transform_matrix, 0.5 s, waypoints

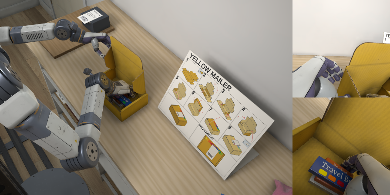R 491 -45 877, 2 0 -100, 100 9 2, 86, tips 15 -3 124, 20 98 126, 4 97 125, -12 98 121, -27 95 107. L 538 86 1024, 14 -76 -64, -99 -9 -11, 37, tips 14 -20 124, 21 -71 126, 4 -73 125, -12 -73 122, -27 -75 109. Base. Camera 72 -798 1907, 38 51 -77, 80 -60 0
right matrix: -0.087 0.996 0.016 0.491 0.996 0.087 -0.003 -0.045 -0.005 0.016 -1.000 0.877; gripper: 0.086; thumb: 0.015 -0.003 0.124; index: 0.020 0.098 0.126; middle: 0.004 0.097 0.125; ring: -0.012 0.098 0.121; little: -0.027 0.095 0.107
left matrix: -0.029 -0.990 0.138 0.538 -0.646 -0.087 -0.758 0.086 0.762 -0.111 -0.638 1.024; gripper: 0.037; thumb: 0.014 -0.020 0.124; index: 0.021 -0.071 0.126; middle: 0.004 -0.073 0.125; ring: -0.012 -0.073 0.122; little: -0.027 -0.075 0.109
base: 0.000 0.000 0.000

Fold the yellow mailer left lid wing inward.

right matrix: -0.087 0.996 -0.008 0.489 0.996 0.087 -0.006 -0.048 -0.006 -0.009 -1.000 0.865; gripper: 0.089; thumb: 0.014 -0.003 0.124; index: 0.021 0.098 0.126; middle: 0.005 0.103 0.126; ring: -0.012 0.098 0.122; little: -0.027 0.098 0.105
left matrix: -0.041 -0.986 0.159 0.538 -0.648 -0.094 -0.756 0.070 0.761 -0.134 -0.635 1.025; gripper: 0.016; thumb: 0.015 -0.026 0.124; index: 0.021 -0.068 0.125; middle: 0.004 -0.068 0.125; ring: -0.012 -0.061 0.122; little: -0.027 -0.066 0.109
